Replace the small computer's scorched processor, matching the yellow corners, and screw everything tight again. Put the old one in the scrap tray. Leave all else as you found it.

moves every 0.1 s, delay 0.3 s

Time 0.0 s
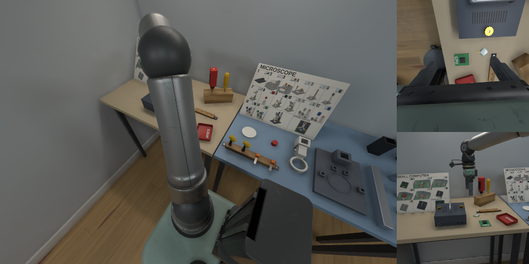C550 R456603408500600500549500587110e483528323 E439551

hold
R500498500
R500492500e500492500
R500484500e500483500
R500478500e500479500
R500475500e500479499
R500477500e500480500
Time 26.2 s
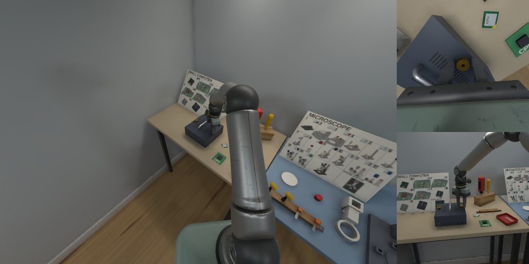C546 R523663414500600500504500400035e529556337 E495546

R501500500500548500500
R500500500500537500500
R500500500500520500500
R500500500500506500500
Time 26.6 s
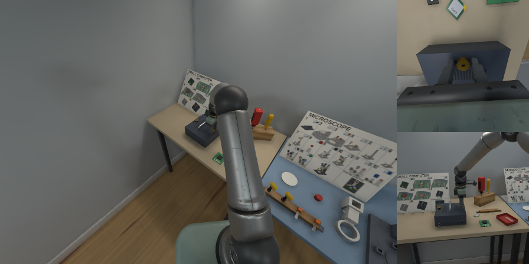C546 R523663414500600501427500432035e522556337 E495546

hold
hold
R500500500500485500482
R500500500500469500500
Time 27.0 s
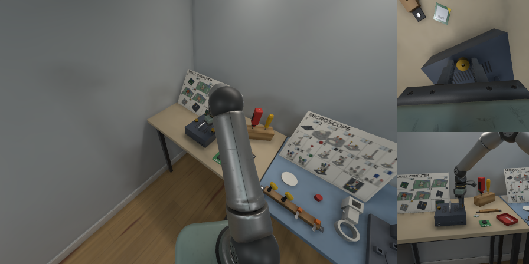C546 R523663414500600501412500453035e518557337 E495546

R500500500500456500500
R500500500500446500500
R500500500500442500500
R500500500500442500493
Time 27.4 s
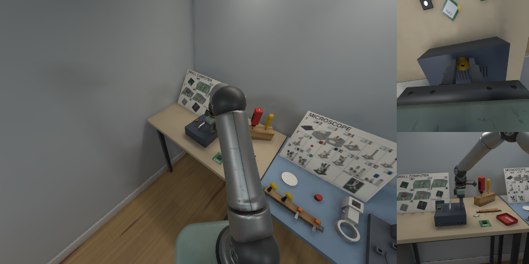C546 R523663414500600500431500428024e520557337 E495546

R500500500500442500504e521500502
R500500500500442500500
R500500500500442500500
R500500500500442500500
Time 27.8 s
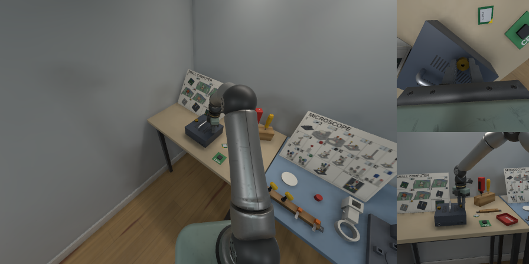C546 R523663414500600500500500400023e528556337 E495546

R500500500500442500500
R500500500501442500500
R500500500500442501500
R500500500500441501500e521506502
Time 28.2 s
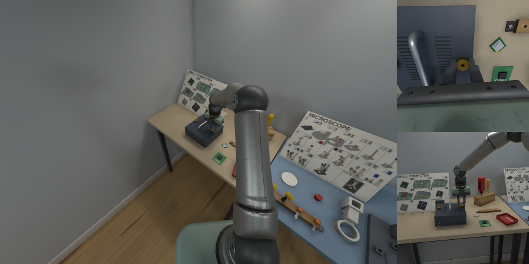C546 R523663414500600500585500447023e536557338 E495546

R500500500500441500500
R499500500500442500500
R499500500500442501500
R499500500500442501500
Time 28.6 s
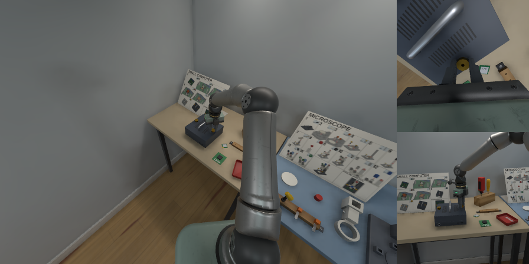C546 R523663414500600500594500533023e544558339 E495546

R499500500500442501500e520510502
R499500500500442501500
R499500500500442501500
R499500499500442501500
